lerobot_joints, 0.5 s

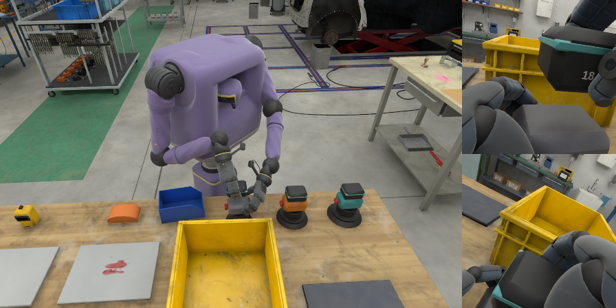R joints -4 14 -20 132 155 93 -109, 387 -246 1057, 29 10 -95, 65 -75 11, 54, tips 17 5 106, 26 74 106, 7 74 106. L joints 46 -10 -82 43 126 -18 -29, 407 -228 974, -37 -70 -61, -81 56 -16, 63, tips 17 -1 106, 26 -80 106, 7 -80 106. Torso joints 537. Camera 908 -836 1828, -54 58 -61, 74 67 -1
{"right_j1.pos": -3.9, "right_j2.pos": 14.1, "right_j3.pos": -20.4, "right_j4.pos": 131.8, "right_j5.pos": 154.6, "right_j6.pos": 92.9, "right_j7.pos": -109.4, "right_grip.pos": 65, "right_thumb_x.pos": 17.0, "right_thumb_y.pos": 4.7, "right_thumb_z.pos": 106.0, "right_index_x.pos": 26.3, "right_index_y.pos": 74.1, "right_index_z.pos": 106.4, "right_middle_x.pos": 7.2, "right_middle_y.pos": 74.2, "right_middle_z.pos": 106.4, "left_j1.pos": 45.6, "left_j2.pos": -10.3, "left_j3.pos": -82.1, "left_j4.pos": 43.0, "left_j5.pos": 126.0, "left_j6.pos": -17.8, "left_j7.pos": -29.3, "left_grip.pos": 77, "left_thumb_x.pos": 17.4, "left_thumb_y.pos": -1.2, "left_thumb_z.pos": 105.6, "left_index_x.pos": 26.3, "left_index_y.pos": -80.0, "left_index_z.pos": 106.4, "left_middle_x.pos": 7.2, "left_middle_y.pos": -80.0, "left_middle_z.pos": 106.4, "t1.pos": 536.7}

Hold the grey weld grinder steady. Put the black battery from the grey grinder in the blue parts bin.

{"right_j1.pos": -10.7, "right_j2.pos": 10.6, "right_j3.pos": -19.7, "right_j4.pos": 135.7, "right_j5.pos": 143.5, "right_j6.pos": 100.9, "right_j7.pos": -101.8, "right_grip.pos": 47, "right_thumb_x.pos": 19.6, "right_thumb_y.pos": 46.5, "right_thumb_z.pos": 95.7, "right_index_x.pos": 26.3, "right_index_y.pos": 45.7, "right_index_z.pos": 98.4, "right_middle_x.pos": 7.2, "right_middle_y.pos": 57.7, "right_middle_z.pos": 103.4, "left_j1.pos": 45.2, "left_j2.pos": -10.2, "left_j3.pos": -81.6, "left_j4.pos": 43.1, "left_j5.pos": 126.0, "left_j6.pos": -17.9, "left_j7.pos": -30.0, "left_grip.pos": 100, "left_thumb_x.pos": 17.3, "left_thumb_y.pos": 12.2, "left_thumb_z.pos": 103.5, "left_index_x.pos": 26.3, "left_index_y.pos": -93.5, "left_index_z.pos": 106.5, "left_middle_x.pos": 7.2, "left_middle_y.pos": -93.4, "left_middle_z.pos": 106.3, "t1.pos": 536.8}
